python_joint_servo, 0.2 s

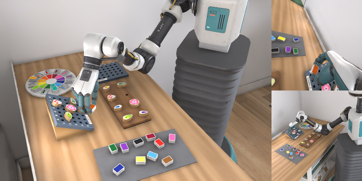R joints 46 15 91 18 -94 -3, 619 -314 116, 0 0 -100, 100 9 0, 28, tips 15 25 124, 24 68 125, 6 68 125, -10 43 56, -22 41 51. Torso joints 274. Base. Camera 1201 128 703, -74 -34 -58, -42 91 1
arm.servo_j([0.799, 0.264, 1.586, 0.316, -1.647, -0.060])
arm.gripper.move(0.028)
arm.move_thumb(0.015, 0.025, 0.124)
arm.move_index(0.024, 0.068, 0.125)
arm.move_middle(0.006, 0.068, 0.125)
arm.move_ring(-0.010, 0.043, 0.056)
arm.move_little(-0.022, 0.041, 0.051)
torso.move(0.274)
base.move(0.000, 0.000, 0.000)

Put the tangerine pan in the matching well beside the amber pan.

arm.servo_j([0.744, 0.371, 1.649, 0.325, -1.651, 0.090])
arm.gripper.move(0.013)
arm.move_thumb(0.015, 0.032, 0.123)
arm.move_index(0.024, 0.065, 0.125)
arm.move_middle(0.006, 0.063, 0.124)
arm.move_ring(-0.010, 0.042, 0.056)
arm.move_little(-0.021, 0.041, 0.051)
